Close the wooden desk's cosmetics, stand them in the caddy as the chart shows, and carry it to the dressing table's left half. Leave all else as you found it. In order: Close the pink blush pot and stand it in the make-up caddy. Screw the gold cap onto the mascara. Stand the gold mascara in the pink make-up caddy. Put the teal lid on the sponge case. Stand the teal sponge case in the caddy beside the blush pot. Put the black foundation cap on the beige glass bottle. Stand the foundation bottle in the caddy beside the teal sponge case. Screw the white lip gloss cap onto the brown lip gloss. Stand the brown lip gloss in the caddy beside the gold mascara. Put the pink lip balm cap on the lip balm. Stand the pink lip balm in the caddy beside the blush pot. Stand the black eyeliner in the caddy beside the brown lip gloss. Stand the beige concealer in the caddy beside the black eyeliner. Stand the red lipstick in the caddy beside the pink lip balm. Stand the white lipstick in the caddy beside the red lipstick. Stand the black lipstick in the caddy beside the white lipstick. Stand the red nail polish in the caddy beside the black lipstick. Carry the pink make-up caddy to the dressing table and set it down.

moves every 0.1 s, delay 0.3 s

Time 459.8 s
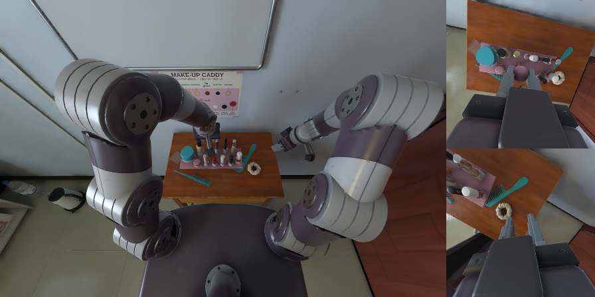C557 R559651355475592530576500565031e559542299 L485640352499594534600500502029e465534291 E500557

hold
hold
L500497498
hold
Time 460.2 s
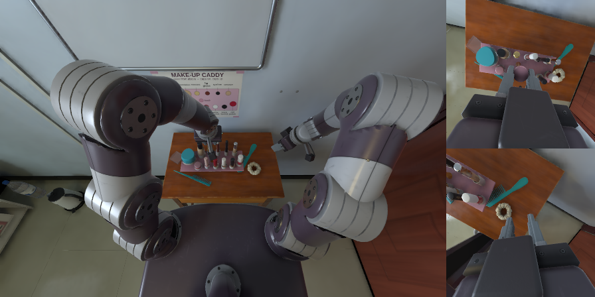C557 R559651355475592530576500565031e560542299 L485641351499594533600500502029e465534290 E500557

hold
E498500
E486497
E462490
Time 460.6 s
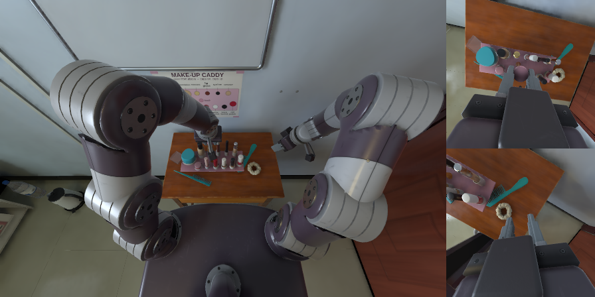C557 R559651355475592530576500565031e560542299 L485640351499594533600500502029e465534291 E500557

E432482
E401474
E374467
E355461
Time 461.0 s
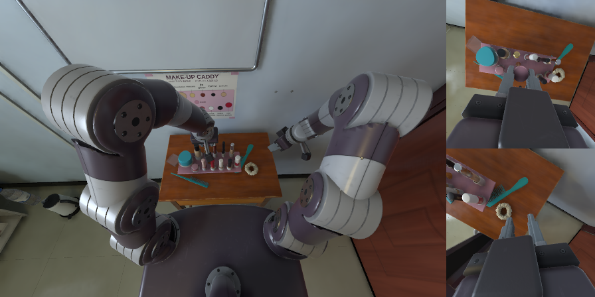C556 R548651359472592527570500571031e554542304 L475641349496594533599500511029e461534287 E495556

E344458
E342458
E349460
E365464
